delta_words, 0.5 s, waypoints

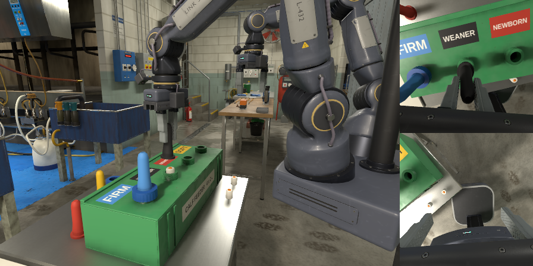R 187 52 889, 0 100 0, 79 0 61, 110. L -81 153 602, 0 100 0, 61 0 79, 21. Base. Camera 382, 0 23 97, 100 0 0

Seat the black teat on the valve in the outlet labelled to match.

R right 0 tipaway 0 L right 5 down 7 near 2 tipaway 0 close 2 B500500500
